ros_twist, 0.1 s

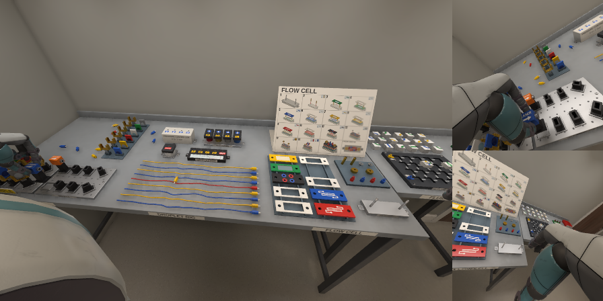R 629 -230 222, 0 0 -100, 100 0 0, 119, tips 21 -14 152, 30 130 154, 6 130 155. L 154 852 123, 0 0 -100, -79 -62 0, 10, tips 21 -36 153, 23 -78 155, 9 -55 78. Base. Head 36 40. Camera 198 50 560, 62 45 -64, 59 -81 0

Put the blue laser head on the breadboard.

right_twist: {linear: {x: 0.000, y: 0.000, z: 0.000}, angular: {x: 0.00, y: 0.00, z: 0.00}}
right_gripper: {position: 0.119}
right_thumb: {thumb_x: 0.000, thumb_y: 0.000, thumb_z: 0.000}
right_index: {index_x: 0.000, index_y: 0.000, index_z: 0.000}
right_middle: {middle_x: 0.000, middle_y: 0.000, middle_z: 0.000}
left_twist: {linear: {x: -0.022, y: 0.010, z: -0.074}, angular: {x: 0.00, y: 0.00, z: 0.00}}
left_gripper: {position: 0.000}
left_thumb: {thumb_x: 0.000, thumb_y: 0.000, thumb_z: 0.000}
left_index: {index_x: 0.000, index_y: 0.000, index_z: 0.000}
left_middle: {middle_x: 0.000, middle_y: 0.000, middle_z: 0.000}
cmd_vel: {linear: {x: 0.000, y: 0.000}, angular: {z: 0.00}}
head: {pan: 0.00, tilt: 0.00}
